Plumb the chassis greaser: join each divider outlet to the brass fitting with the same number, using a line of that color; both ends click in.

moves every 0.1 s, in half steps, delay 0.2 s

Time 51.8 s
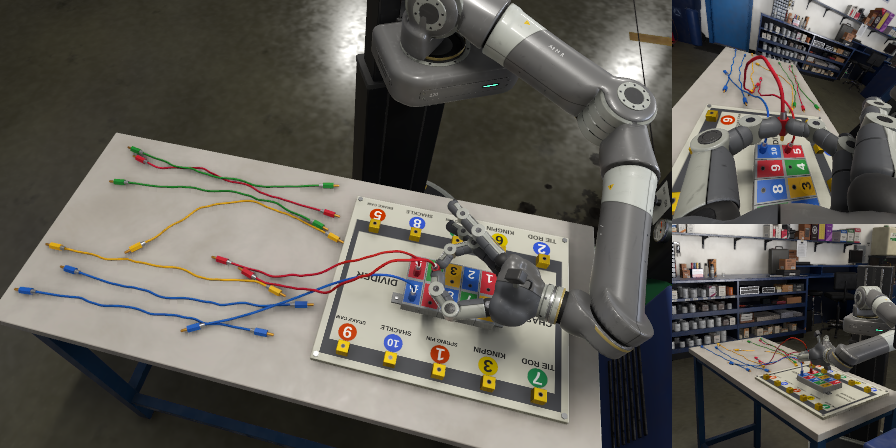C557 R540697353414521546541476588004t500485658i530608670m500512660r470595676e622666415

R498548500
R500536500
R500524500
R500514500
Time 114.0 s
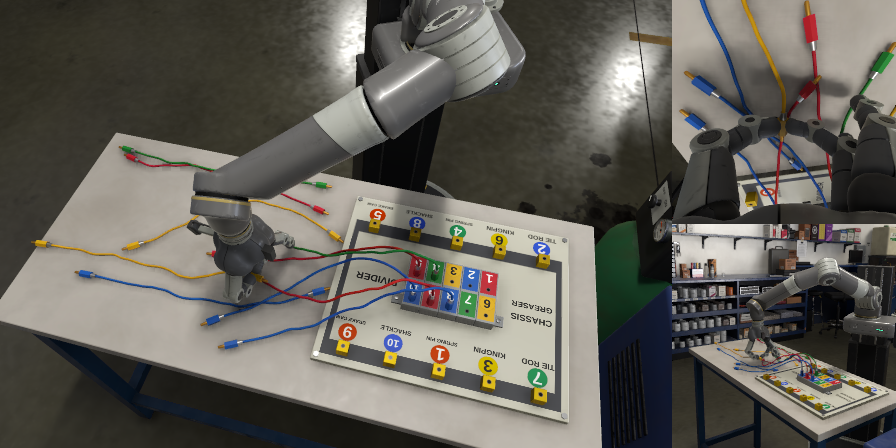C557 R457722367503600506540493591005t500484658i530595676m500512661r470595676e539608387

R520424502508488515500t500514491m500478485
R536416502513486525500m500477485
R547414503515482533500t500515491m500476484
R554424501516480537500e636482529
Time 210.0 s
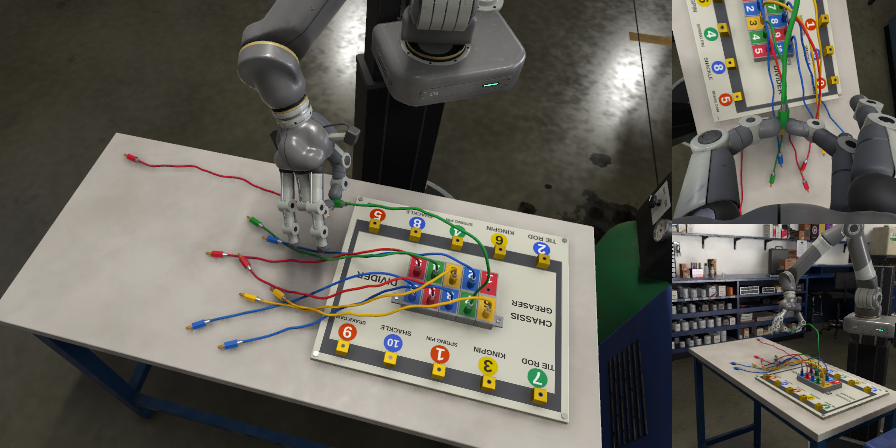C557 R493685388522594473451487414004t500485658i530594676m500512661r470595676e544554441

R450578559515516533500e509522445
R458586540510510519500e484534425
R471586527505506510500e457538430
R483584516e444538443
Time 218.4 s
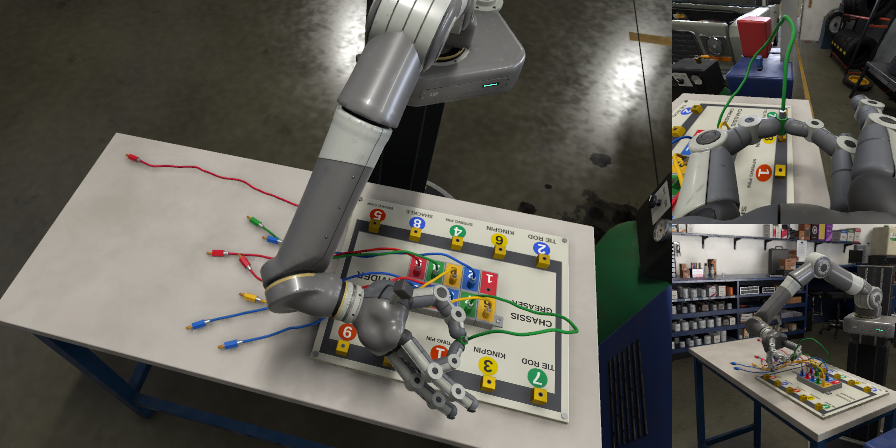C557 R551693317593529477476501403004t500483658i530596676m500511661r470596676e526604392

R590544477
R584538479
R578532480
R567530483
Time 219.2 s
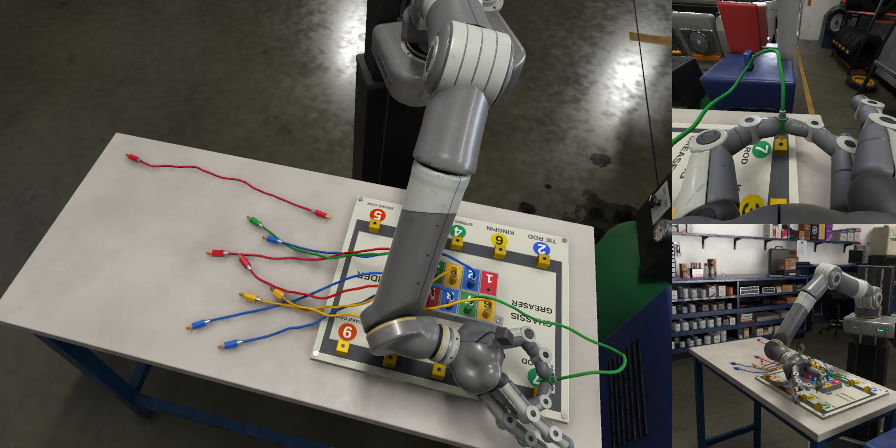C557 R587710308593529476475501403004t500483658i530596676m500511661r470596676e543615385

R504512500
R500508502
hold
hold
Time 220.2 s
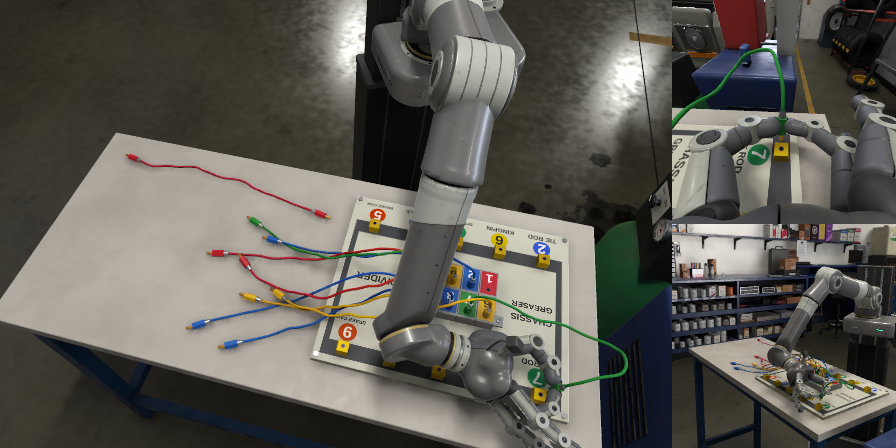C557 R588714308593529476475500403004t500483658i530596676m500511661r470596676e543618384

R496514502
R498512502e506510497
R496510500
R496506500
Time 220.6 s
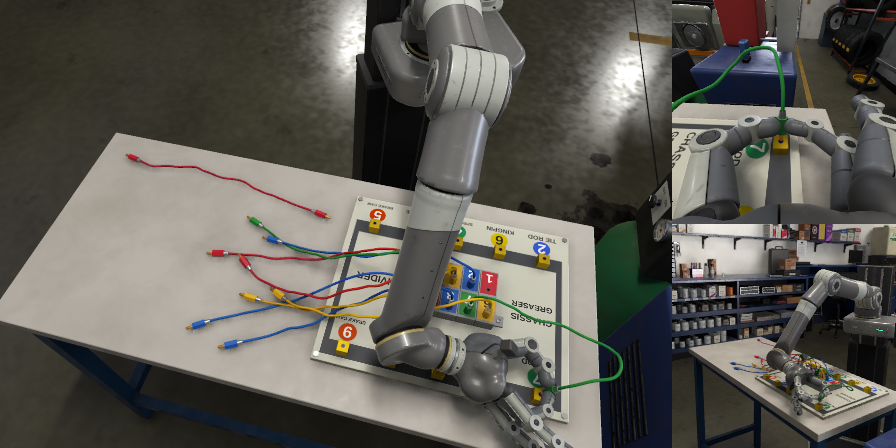C557 R587718308593529476475500403004t500483658i530596676m500511661r470596676e543621383

R492504503
R490506503
R488508503
R486508503
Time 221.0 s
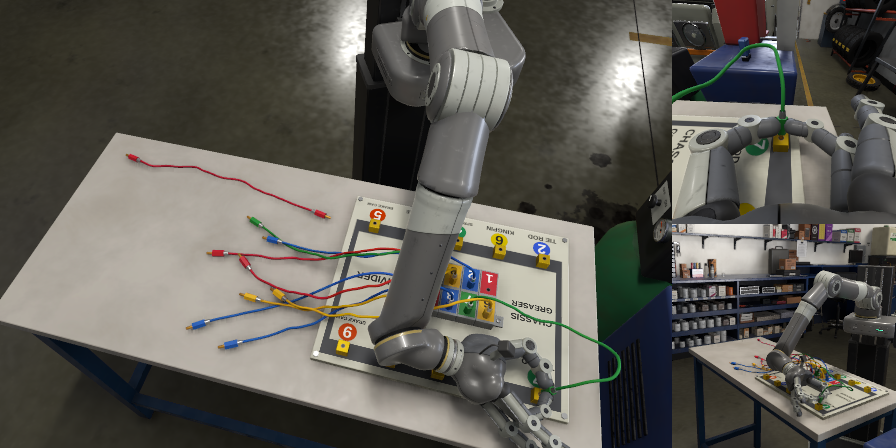C557 R587719308593528476475500403004t500483658i530596676m500510661r470596676e543621383

R484510504
hold
R492508503
hold
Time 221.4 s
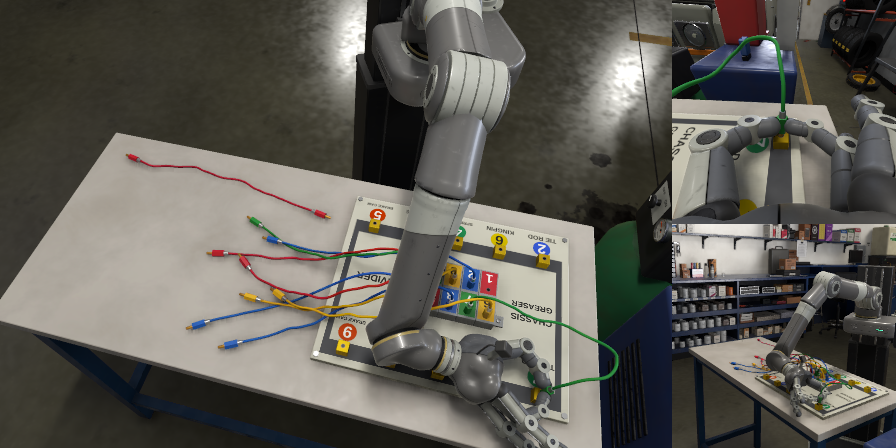C557 R586720308593528476475501403004t500483659i530596676m500511661r470596676e542622383

hold
hold
hold
hold
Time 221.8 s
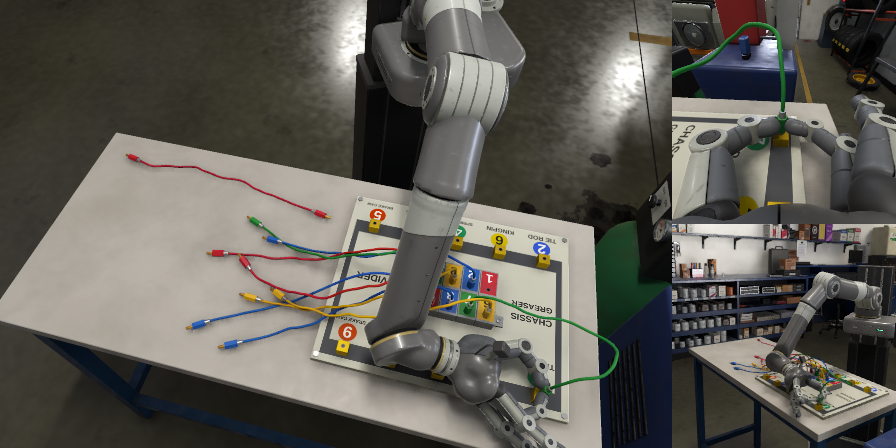C557 R586720308593528476475501403004t500483659i530596676m500511661r470596676e542622382

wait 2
R494502501t500515491i500499500m500476482r500499500
R496500500t500507496m500488493
Rt500499500i500501500m500500501r500501500
Rt500498500i500501500m500502500r500501500
Rt500497500m500503500
R500498500t500496499m500504499
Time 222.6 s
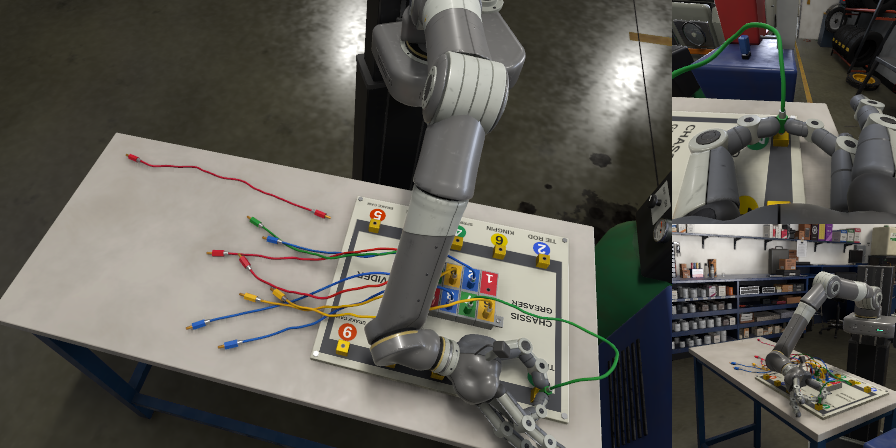C557 R585720308593529476475501403006t500482659i530596676m500511662r470596676e542622383

R502494500i500511494m500506499r500511494
R502488502t500499499i500517490r500517490
R504482502i500517490r500520487
R506480499t500506500i500520485m500494500r500520485
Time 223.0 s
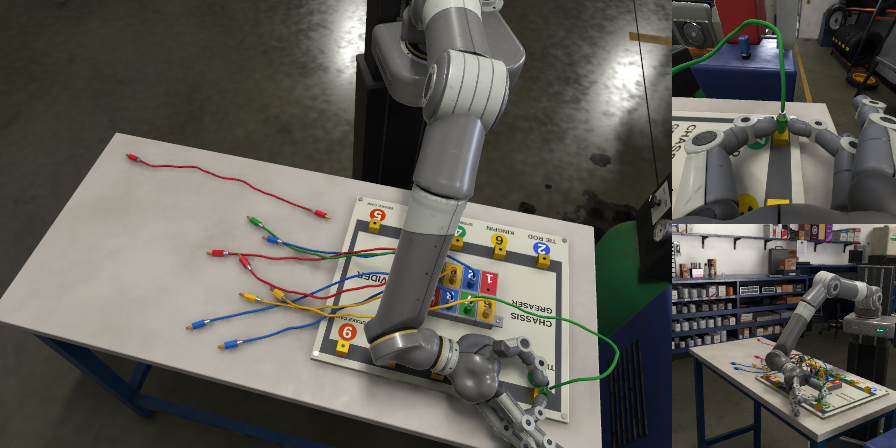C557 R585718309593529476475501403015t500478658i530604672m500517661r470604672e542621383

R506482499t500507500m500494500r500514489
R504488500i500510492
Rt500504500m500494499
R500498500t500504500m500494500
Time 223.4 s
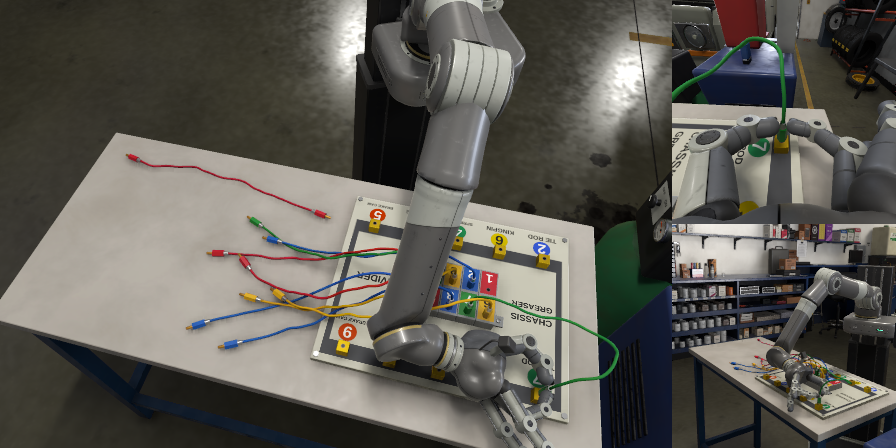C557 R586715308593529476475500403005t500484658i530623658m500512661r470623658e543618384

R500500500t500501500m500499500
R500502500t500503498i500497502m500494497r500498502
R500508500t500504498i500495504m500493496r500497503
R498512500i500495505r500496504
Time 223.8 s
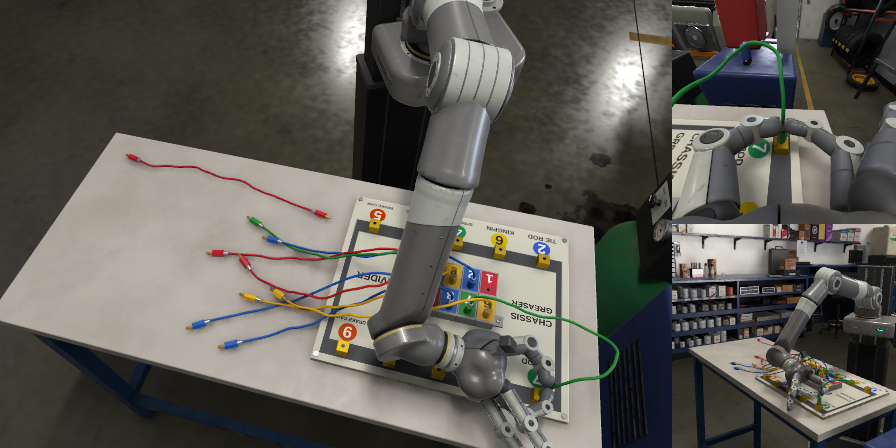C557 R586715308593529476475501403001t500486658i530624657m500510661r470624657e543618384

R496518500t500504497i500496503m500493496r500494505
R496522500t500505497i500495504m500492496r500494505
R496526500m500491495
R500524500t500506497i500496503r500496503
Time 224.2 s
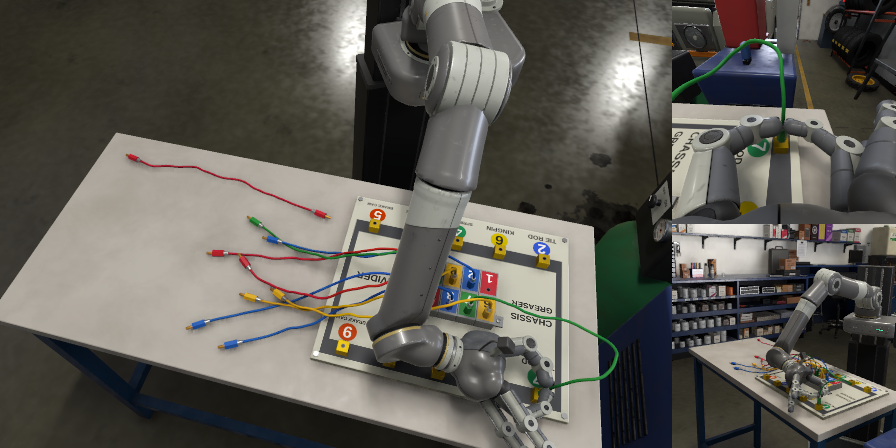C557 R586716308593528476475501403001t500485658i530617663m500509660r470617663e542620383

R500526498i500496503m500490495
hold
R502526500t500508497i500497502m500489494r500497502
R504526502
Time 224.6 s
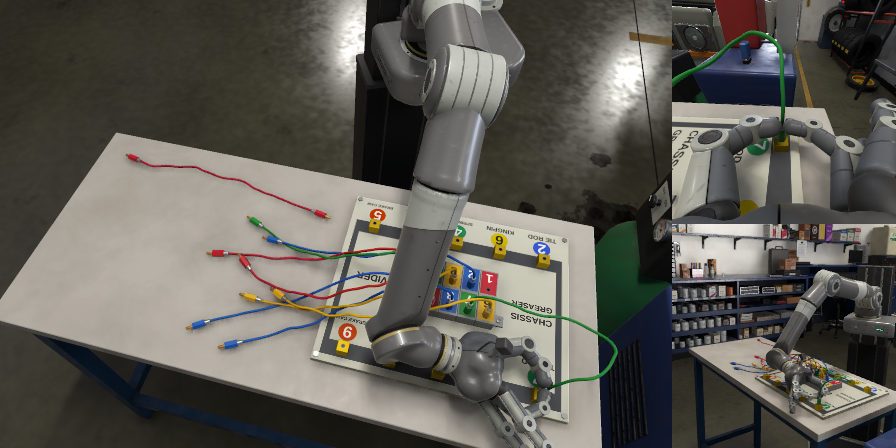C557 R586716308593528476474501403001t500485658i530613666m500509660r470614665e542621383

R504526504t500509496i500497502m500488493r500496503
Ri500497502m500487492r500496502
R502524502
Rt500510495i500497502m500485491r500497502
Rr500499501
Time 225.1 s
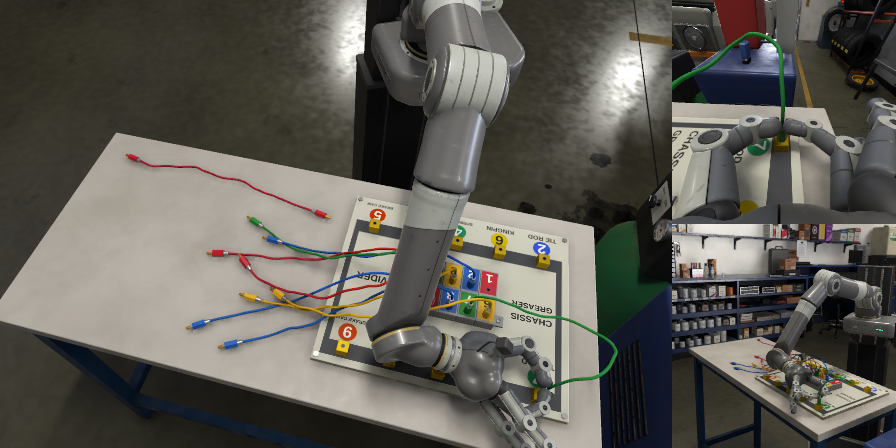C557 R586717308593528476474501403001t500485658i530609669m500509660r470609669e542620383

Rt500506497i500502499m500491494r500503498
R502520502t500498499i500511493m500503498r500511492
R500516502t500492501i500514489m500511500r500515489
R494510505t500490502i500512490m500513501
R483500510t500489502m500512501r500507494
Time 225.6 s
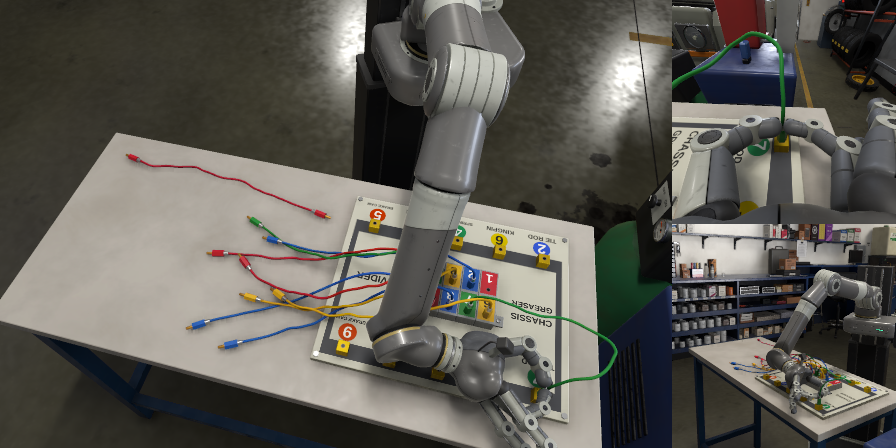C557 R586717308593528476474501403004t500484656i530617663m500512659r470618663e542620383

R469492513t500491502i500504497m500505500
R453476517t500497500m500501500
R440472522t500501500e473474511
R430466525e469472513
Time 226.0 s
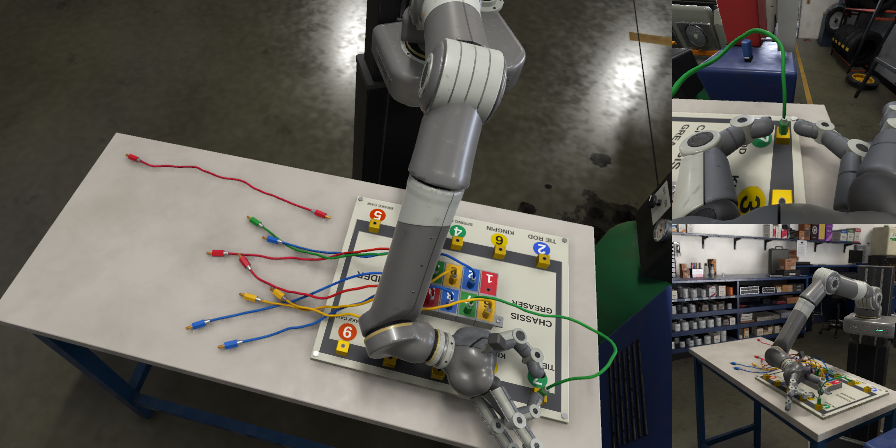C557 R578714312592529476474500403024t500474658i530625656m500522660r470624657e539617384

R423464530
R415454531
R409446531
R406440528
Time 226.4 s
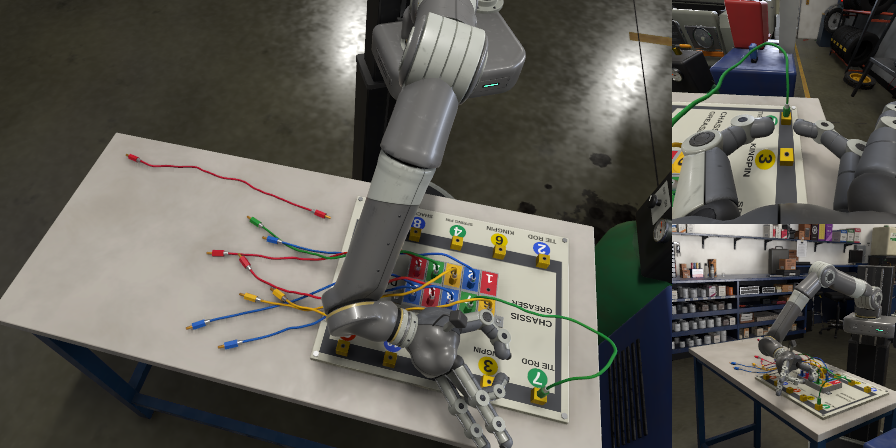C557 R560704318592529475474500403022t500476658i530625657m500522660r470625657e530609388

R404436524500498500500
R406436528501498506500e465462530
R411440535503498512500e481452532
R418450548507498525500
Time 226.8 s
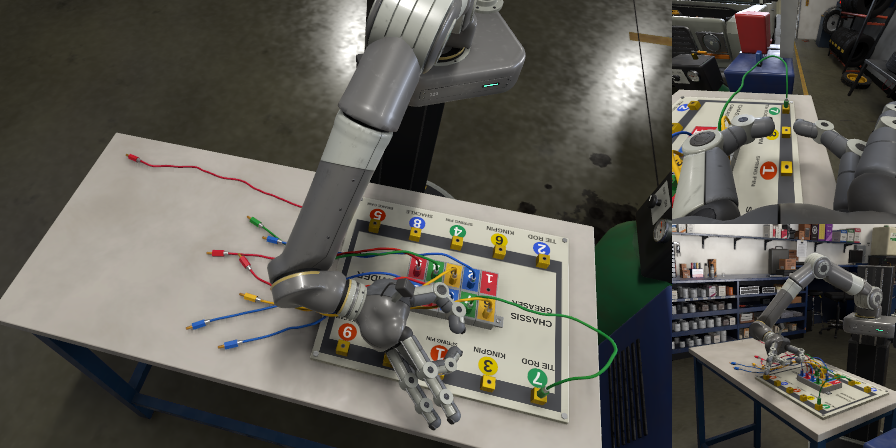C557 R542692324592531475474500403022t500476658i530625657m500522660r470625657e521600395

R422460564508498537500
R428470582511500549500
R433476593514500559500
R437480597515498565500
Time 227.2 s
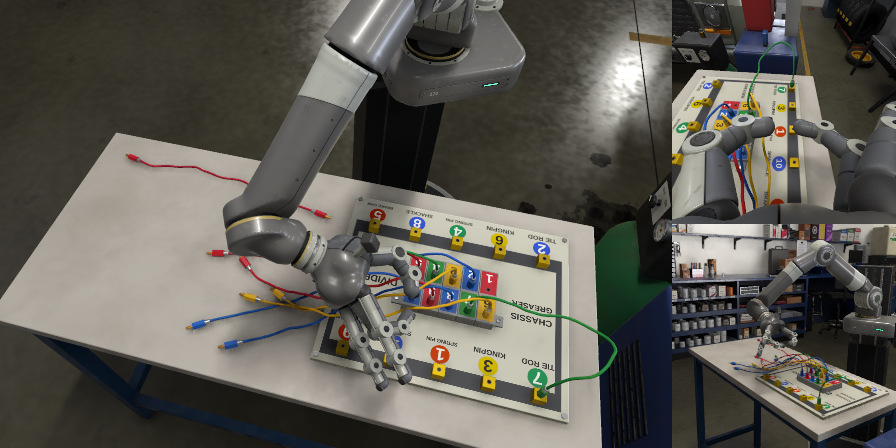C557 R524684338580556478474499404022t500476658i530625657m500522660r470625657e524583406

R438484599515500567500e586418572
R443490596516506563500
R455496589516512557500
R466502578515526549500
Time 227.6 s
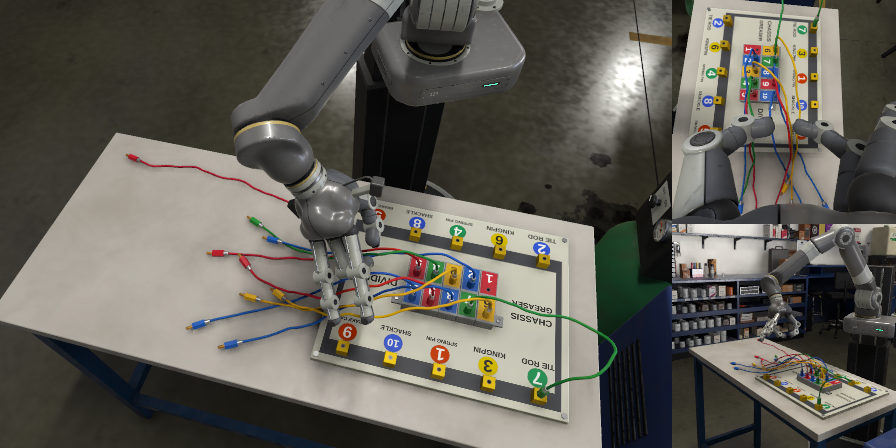C557 R508681362540590484471496404022t500476658i530625657m500522660r470625657e541564422

R476506565516540539500
R485506548515552529500
R489506535514562523500
R493506531514566517500e557500508
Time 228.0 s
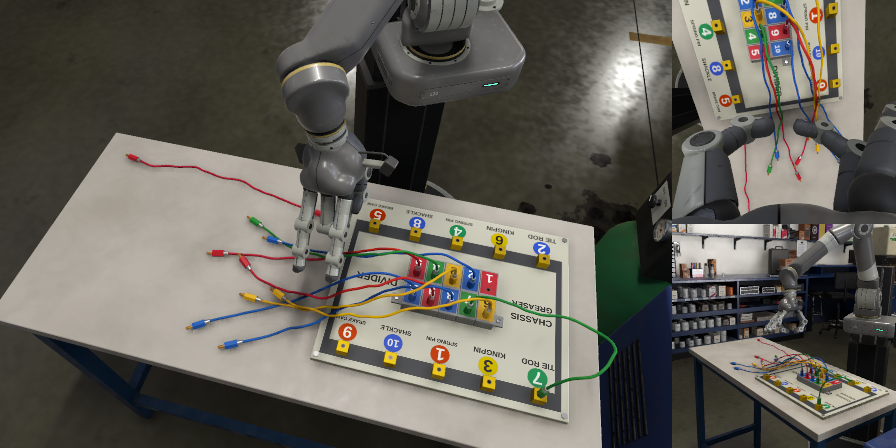C557 R503682375514598486446496416022t500476658i530625657m500522660r470625657e553555436

R493506529514568515500e563512490
R491506529513568511500e562520480
R491508529511570507500e559526470
R489506529509570505500
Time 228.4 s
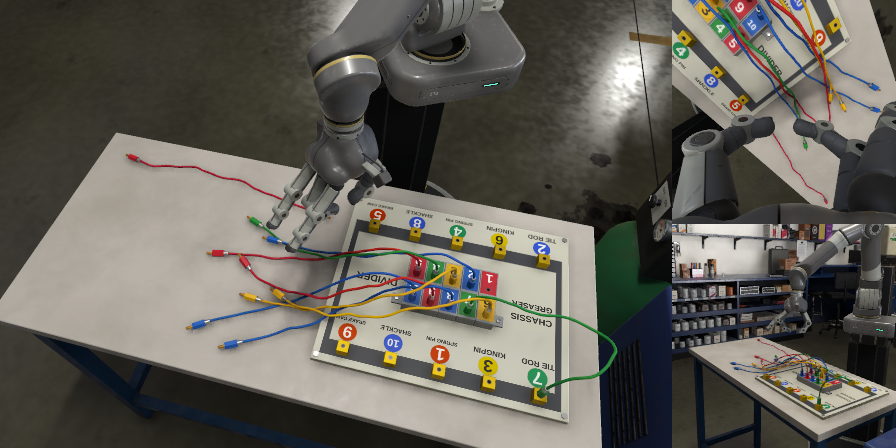C557 R500684383497600494409495460022t500476658i530625657m500522660r470625657e565557436

R489506531506568501500
R489506533504568500500
R487506533502570500500
R489506531500570500500
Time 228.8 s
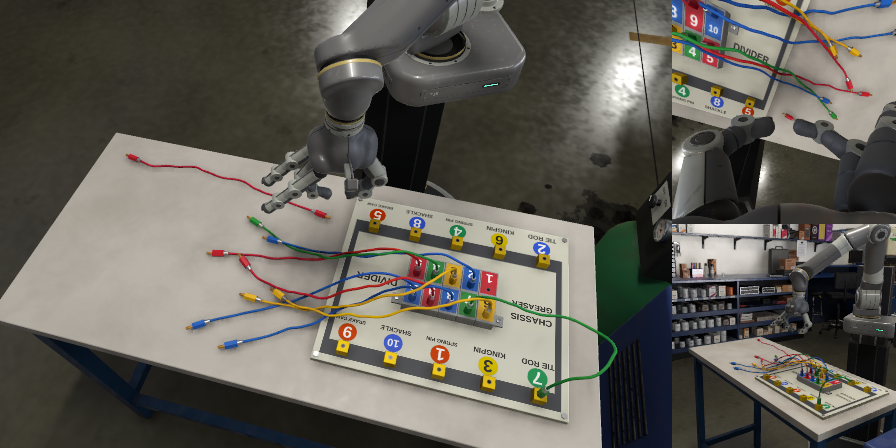C557 R497685390495600500401495513022t500476658i530625657m500522660r470625657e575563429

R489508533500570500500
R487508533500570500500
R485506532500570500500
R487506531500570500500
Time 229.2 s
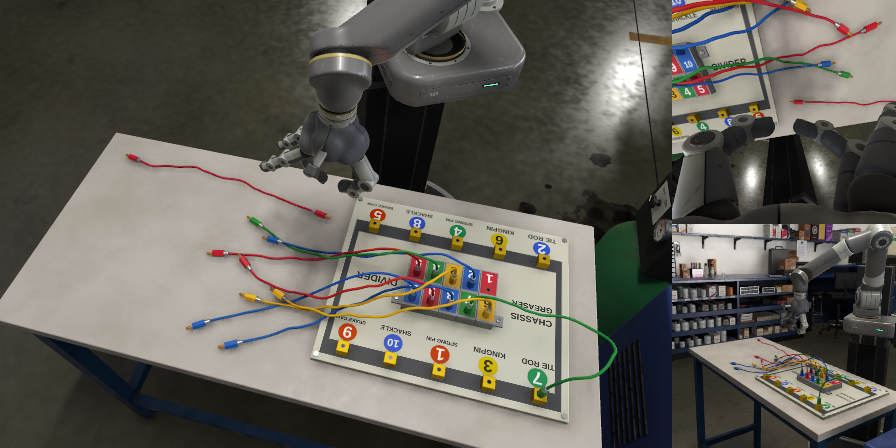C557 R495686397496600502418495557022t500476658i530625657m500522660r470625657e581570421

R489508533502570500500
R489512529502570500500
R488518523500570500500
R490524521500568500500
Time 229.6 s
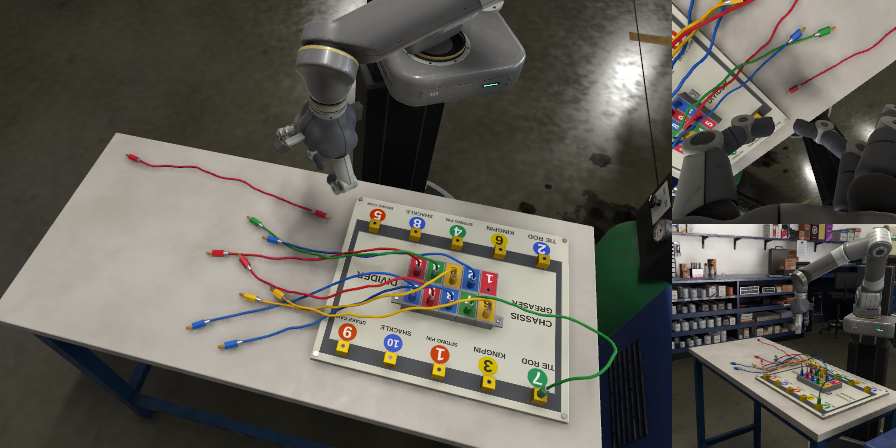C557 R493688403498600505460495592022t500476658i530625657m500522660r470625657e584579412

R490530517500568500500
R489532515500568500500
R491534515500566500500
R489544515500558500500
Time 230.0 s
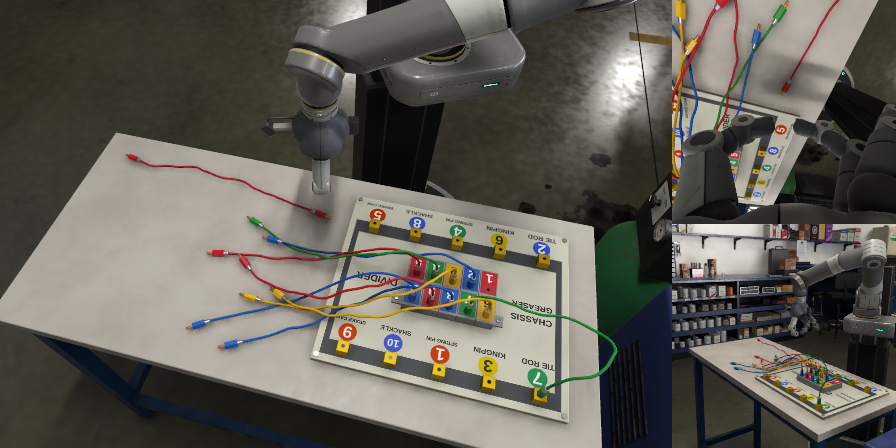C557 R490695408501600505520495598022t500476658i530625657m500522660r470625657e583591402

R490554517500546500500e480562458
R491566515500530500500e478560462
R493572511498518500500e477554468
R497568506
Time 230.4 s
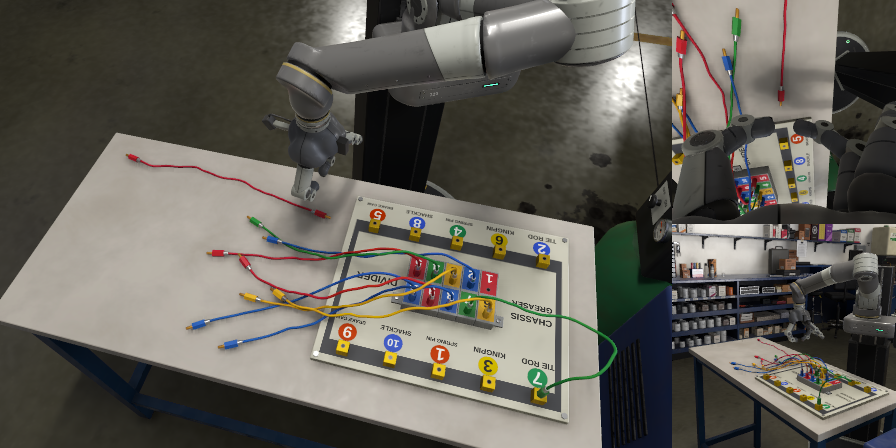C557 R488706411502600505548495588022t500476658i530625657m500522660r470625657e579605393

R498560504
R500542502
R500524500
R500512498500500500500
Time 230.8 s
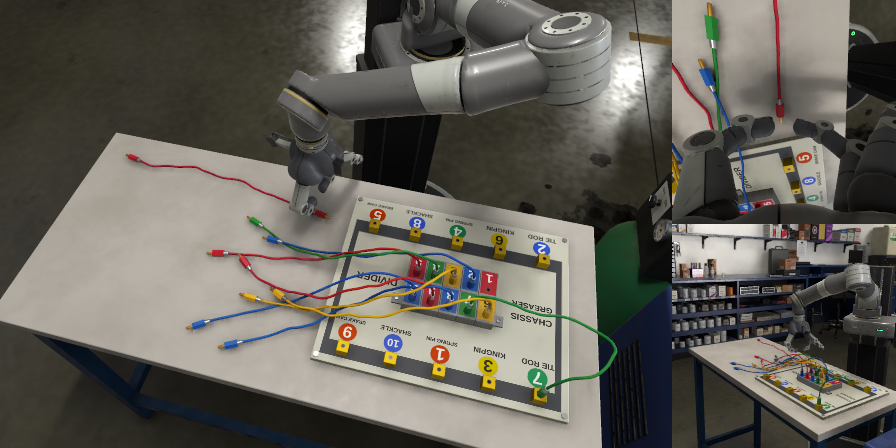C557 R488720412502600504551495586022t500476658i530625657m500522660r470625657e575613388

hold
R500500500
hold
hold
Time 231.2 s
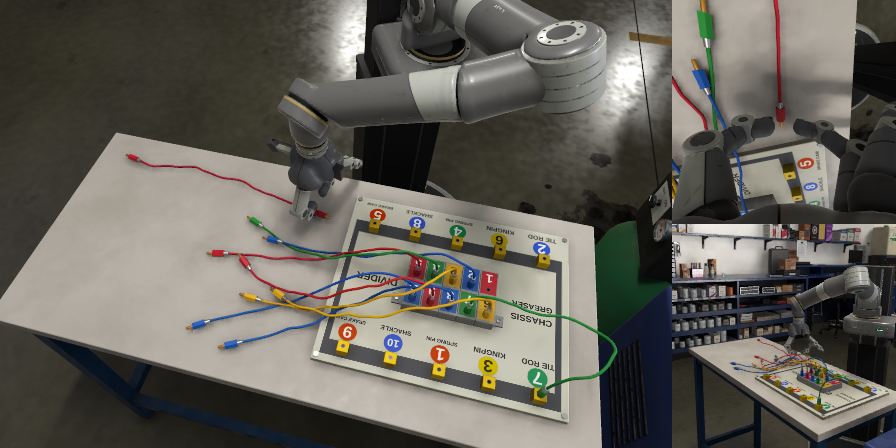C557 R488721412503600504551495586022t500476658i530625657m500522660r470625657e575615388

R500500500
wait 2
R502514498500494500500
R502528496502488500500
R502538496502490500500
R502542498500492500500
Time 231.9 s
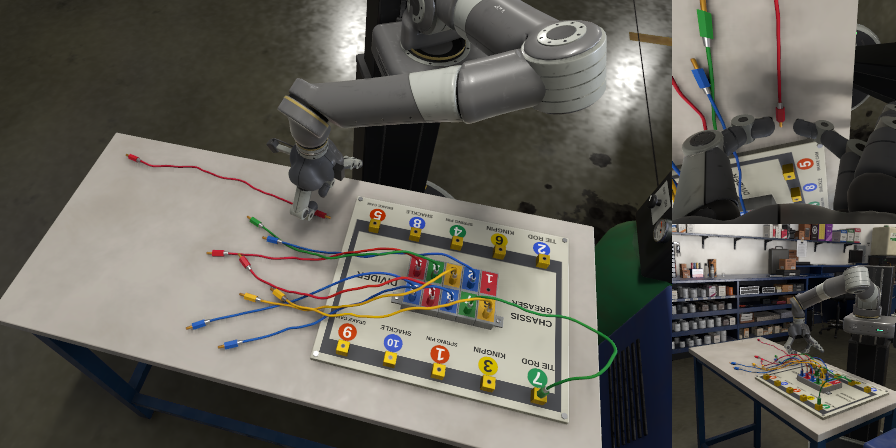C557 R488724411502600505547495588022t500476658i530625657m500522660r470625657e575616387

R500530500
R500516500
R502508500
hold
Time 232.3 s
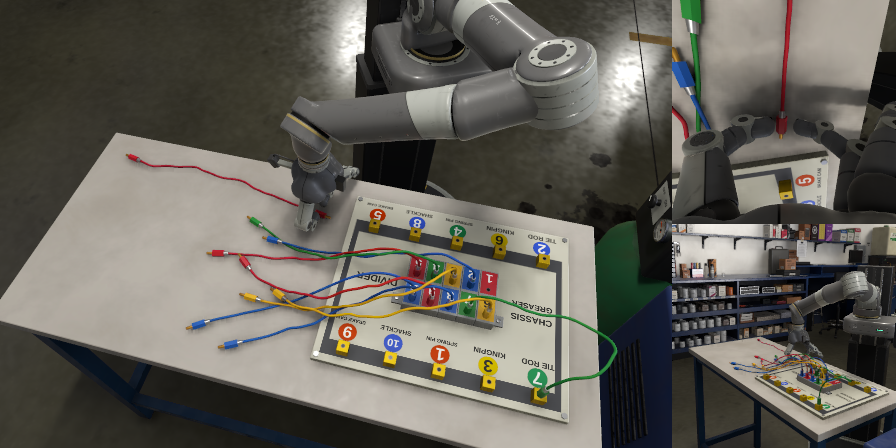C557 R488731411502600505544494590022t500476658i530625657m500522660r470625657e574621385

hold
Rt500504500m500496500
Rt500505500m500495500
Rm500495500
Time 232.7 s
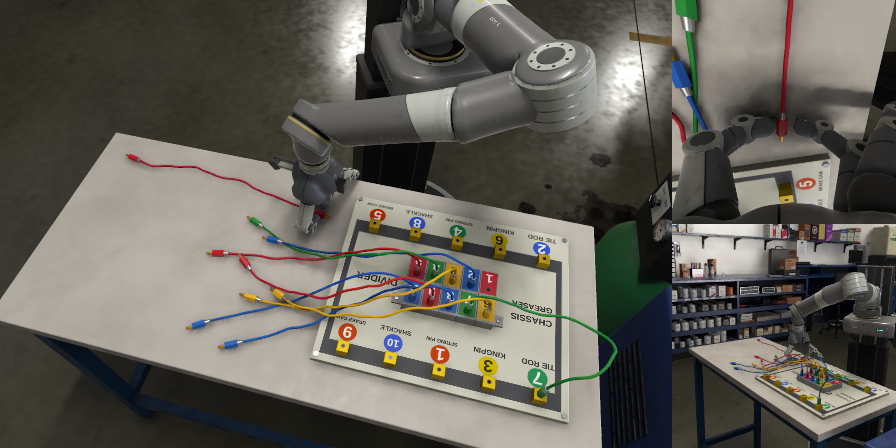C557 R488731411502600505544495590019t500478658i530625657m500520660r470625657e574621385

Rt500504500m500495500
Rt500503500m500495500
Rt500503500m500495500
Rt500504500m500495500
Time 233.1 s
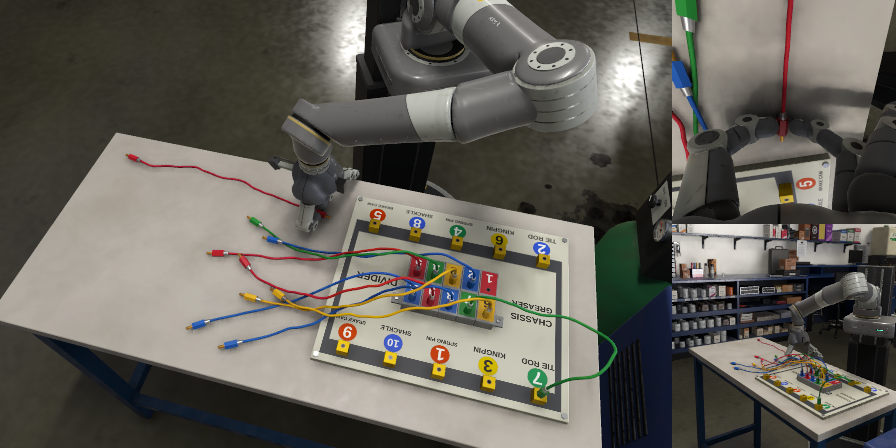C557 R488731411502600505544495590009t500482658i530625657m500514660r470625657e574621385

Rt500500499m500498499
Rt500502498i500498502m500495497r500496503
Ri500495504r500493506
Rt500503498i500494505m500495497r500493506
R500494500i500495504r500494505
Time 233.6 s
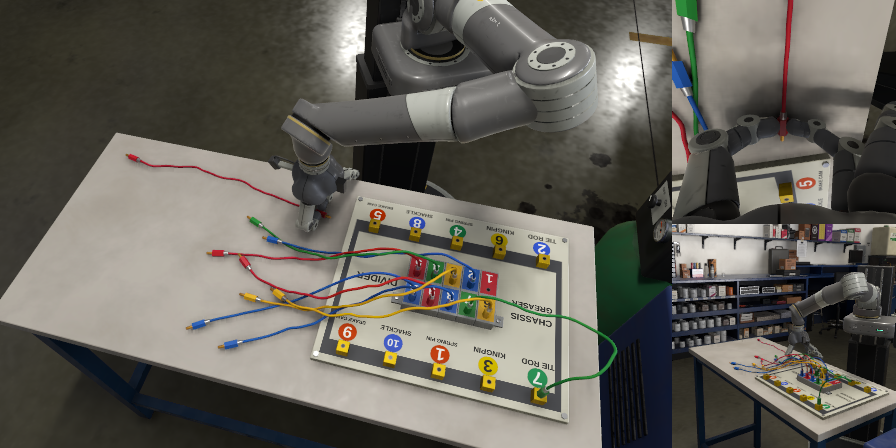C557 R488731411502600505544495590006t500483657i530623659m500512660r470621659e574621385

R500488500t500503499i500494505m500495498r500492506
R500478500i500493506m500494498r500492506
R500472500t500504498i500493505m500493497r500492505
R500474500t500505498i500496503m500492496r500493504
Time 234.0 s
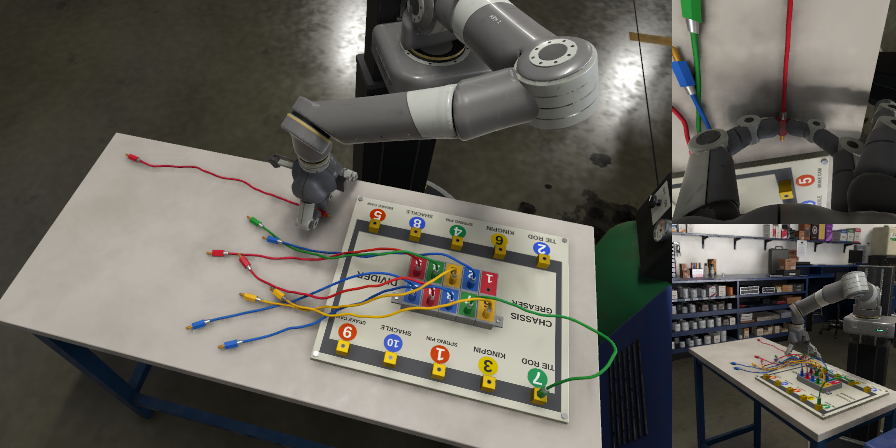C557 R488728411502600505544495590005t500483657i530616665m500512660r470613666e574619386

R498478500m500491496r500494504
R500486500t500506497i500501499m500491495r500492505
Ri500501499m500490495r500492505
R500500500t500507497i500500499r500494503
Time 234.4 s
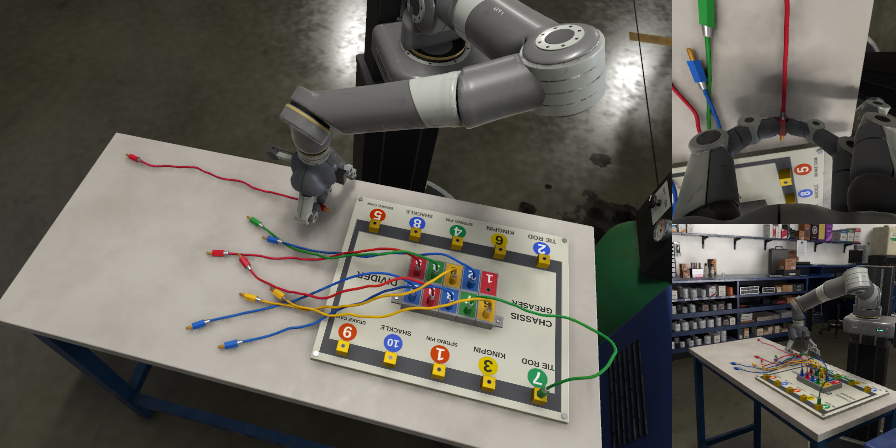C557 R488724411502600505544495590005t500483658i530609670m500512660r470605671e575615387

hold
R500498500t500508496m500487493
R500486498i500507495m500486492r500502499
R502470496500498500500t500509495i500509494m500485491r500504497
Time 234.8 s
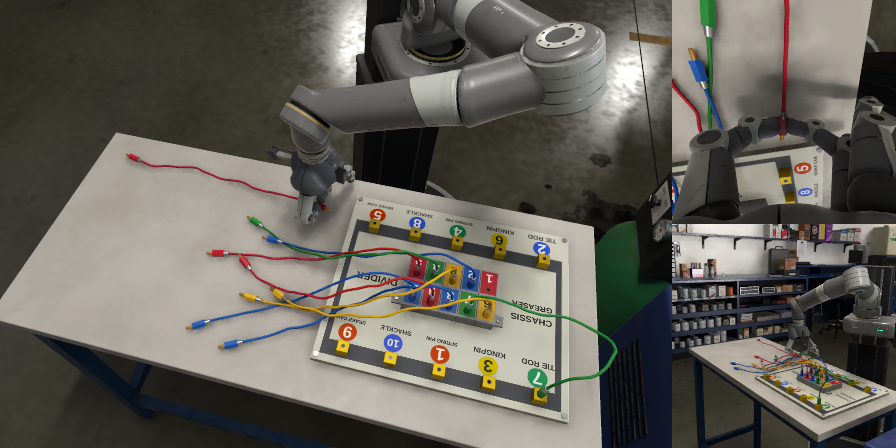C557 R488723411502600505544495590005t500484658i530603673m500512661r470599675e575615387

R507448491503492506500i500510493r500506497
R513428485507486511500t500510494m500484490
R524418477510482521500m500483490e594454559
R529416469513480527500e610448577
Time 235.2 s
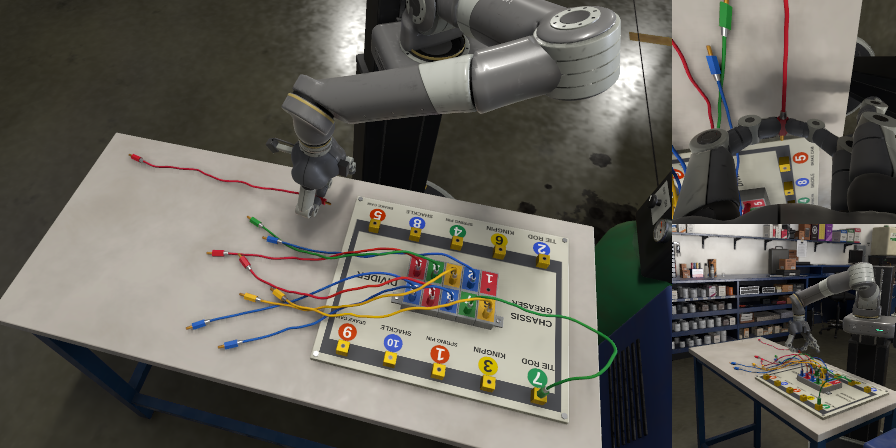C557 R489712409498600507539494592005t500484658i530608670m500512661r470604672e583609392

R537424466513478531500t500511494m500482489r500499500e621484582
R541440464513478533500e628532578
R545450463514478535500t500512493i500504497m500481487r500498501e624560578
R551456465512478537500
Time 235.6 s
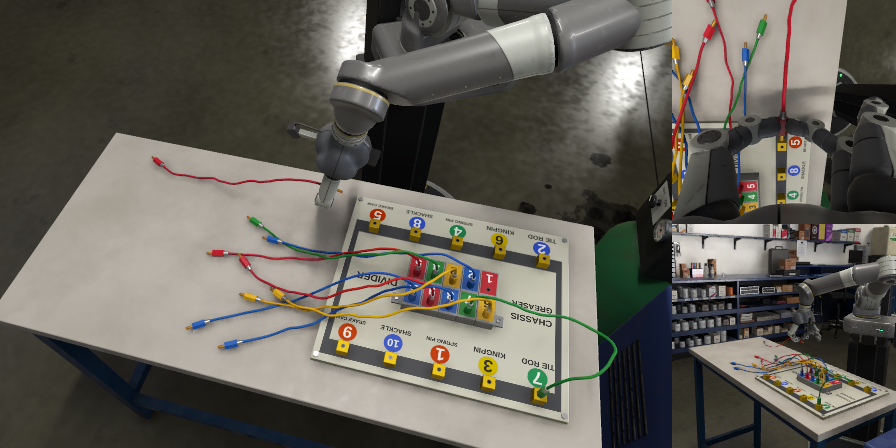C557 R498695401470594514523492597004t500484658i530608670m500511661r470604672e609606409

R559462464510478539500t500513492m500479486r500498501
R567468465508476539500
R575478464508476541500t500514492i500503498m500478485r500498501
R583488467506474544500m500477485r500498501
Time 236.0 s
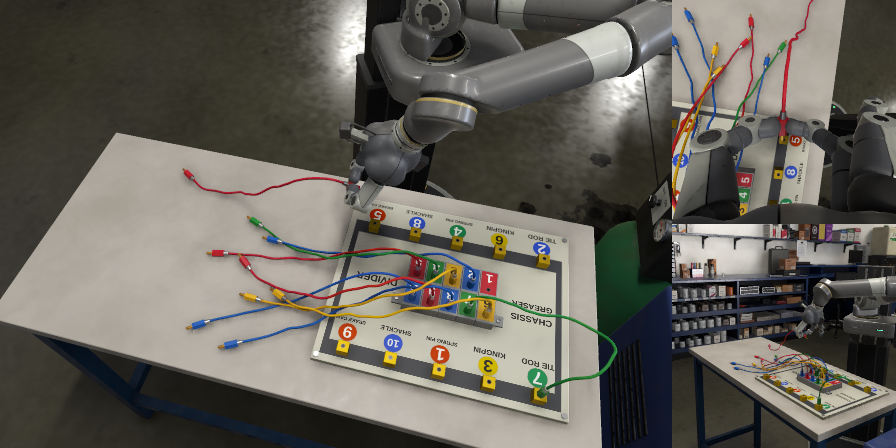C557 R511686393442580513508490599004t500484658i530608670m500511660r470602673e634625431

R589496469504472544500
R595498468503472546500t500515491i500501499m500476484r500497502
R599500468501472548500t500515490m500475482r500497502
R607502465498472544500e493596625
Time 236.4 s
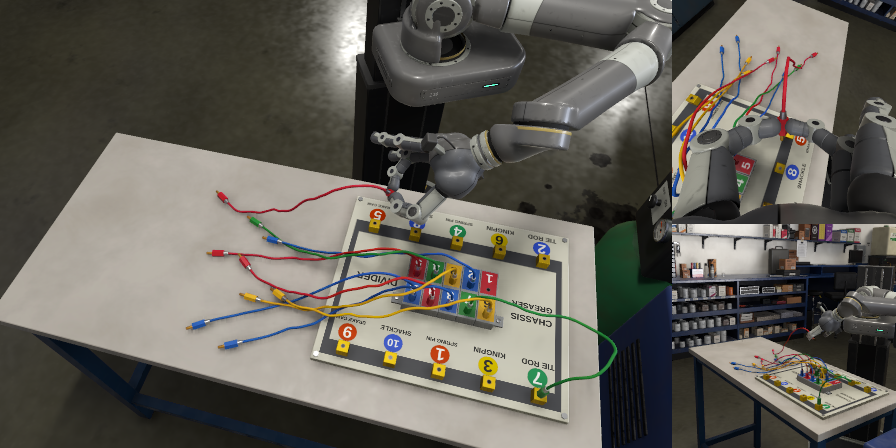C557 R528684387419558502493488599004t500484658i530609669m500511661r470600674e646654462

R611500463498472540500t500516489i500501499m500474481r500497501e490544602
R611500461497476530500e495506567
R608500457498484520500e497502530
R593506448499492510500t500516490r500499501e499506490
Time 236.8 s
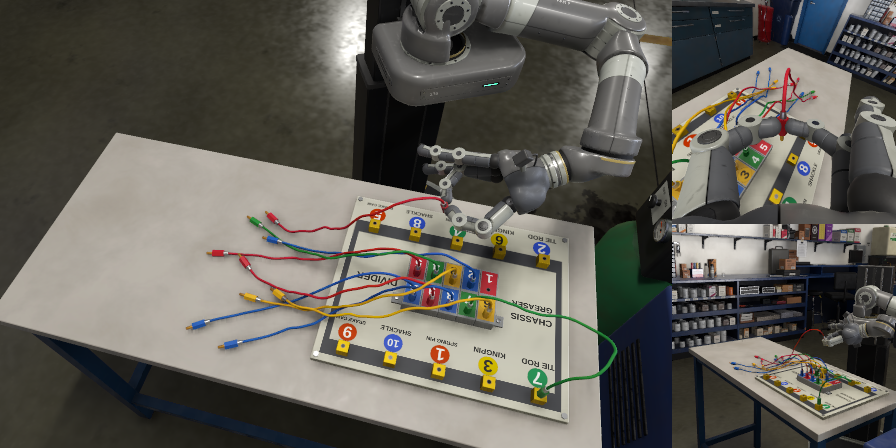C557 R552684378406531483477485596004t500484658i530604673m500511661r470596676e644668485

R568516439e504498457
R540530436e504494443
R518544438e502494439
R503556449e501492450
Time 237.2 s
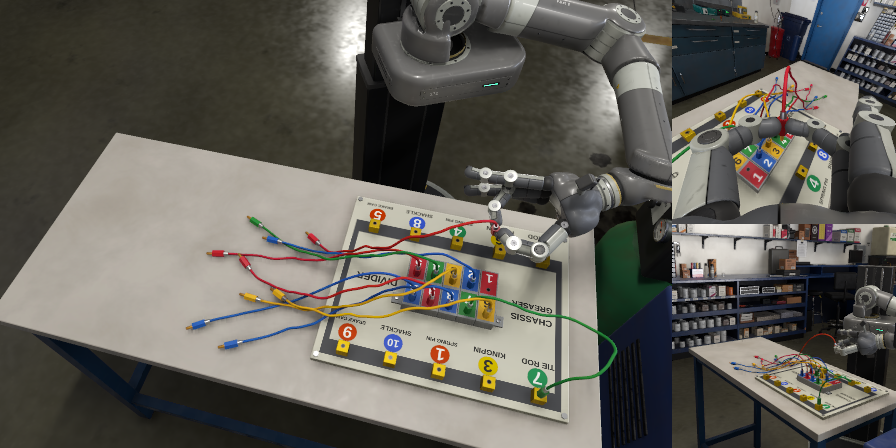C557 R569688364406526479475484595004t500484658i530603673m500511661r470595676e644668478

R497564466500498498500e500494464
R494566482e498504478
R495562492e498500484
R498554498e499500490
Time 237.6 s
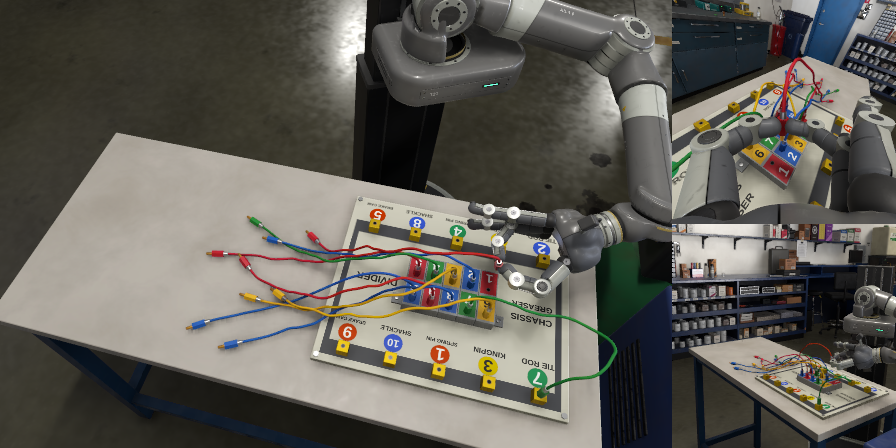C557 R569700358406526479474485595004t500484658i530603673m500511661r470595677e644668469

R500546500e499500492
R498532502e501494492
R500520500e500500496
R500510500e500502498
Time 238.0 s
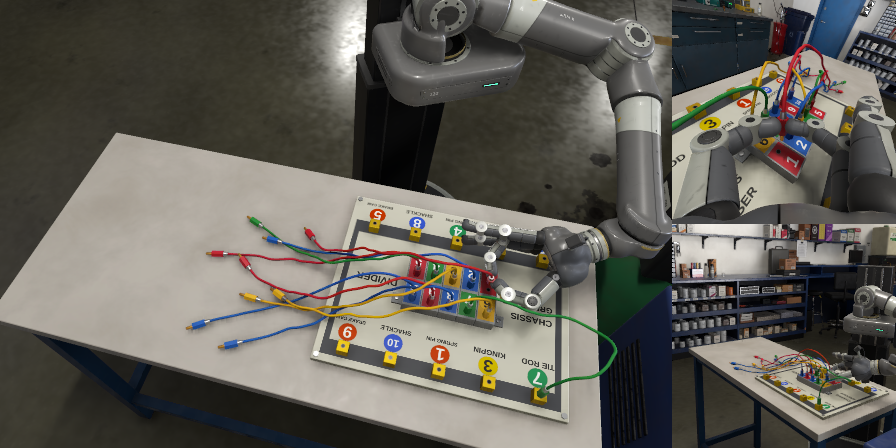C557 R569711357406526479474485595004t500484658i530603673m500511661r470595677e644668467

R500504500
hold
hold
hold
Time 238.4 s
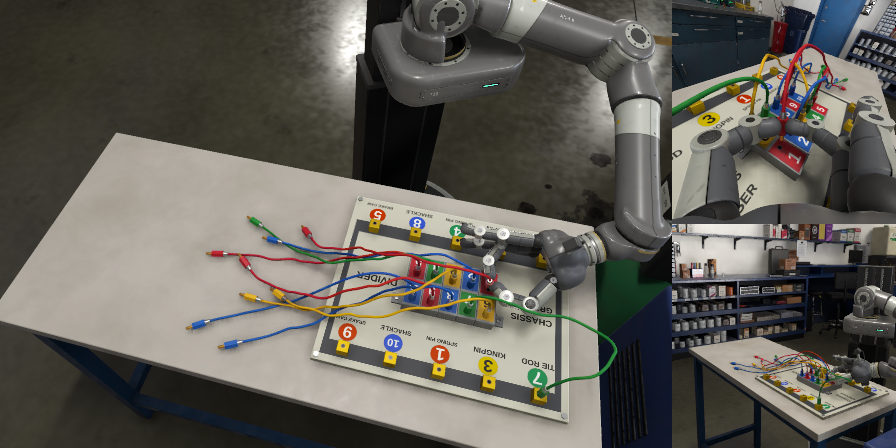C557 R569712357406526478474485595004t500484658i530603673m500511661r470595677e644668467

hold
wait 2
R502508500
R504516500e499498494
R504516500e499498494
